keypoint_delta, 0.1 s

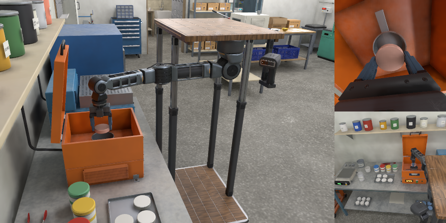R -315 660 1259, 1 100 1, 99 -1 15, 74. Camera 883, 1 41 91, 100 -2 0

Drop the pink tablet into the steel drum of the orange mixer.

R500502501505500500494500498
